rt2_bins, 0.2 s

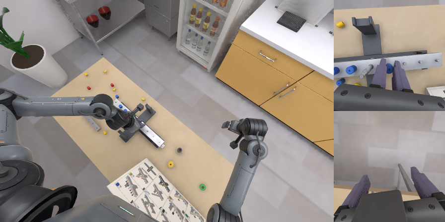R 520 -214 964, 21 0 -98, 0 -100 0, 94. L 337 243 957, 29 -17 -94, -51 -86 0, 18. Base. Head 26 69. Camera 210 25 1687, 33 16 -93, 44 -90 0

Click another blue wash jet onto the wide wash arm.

0 128 128 128 128 128 128 0 128 128 122 128 128 128 255 128 128 128 128 128
